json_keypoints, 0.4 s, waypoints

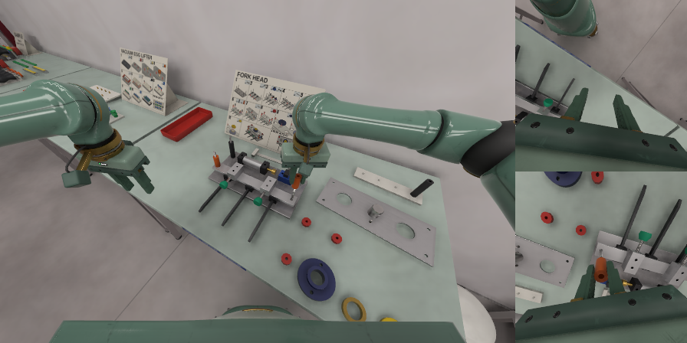R 448 -115 160, 0 0 -100, 0 100 0, 21. L 388 301 204, -1 1 -100, 15 99 0, 46. Base. Head 0 49. Camera 133 0 554, 66 0 -75, 0 -100 0
{"right": {"points": [448.8, -115.5, 279.6, 448.5, -135.7, 159.6, 448.4, -94.9, 159.6]}, "left": {"points": [388.7, 299.9, 324.1, 392.8, 333.4, 204.2, 382.9, 267.7, 204.0]}, "base": [0.0, 0.0, 0.000], "head": [0.003, 0.851]}

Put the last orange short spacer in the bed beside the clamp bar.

{"right": {"points": [448.6, -115.6, 273.8, 448.3, -125.3, 153.7, 448.2, -105.3, 153.8]}, "left": {"points": [388.9, 299.8, 324.1, 393.0, 333.2, 204.2, 383.0, 267.5, 203.9]}, "base": [-0.1, -0.1, 0.000]}
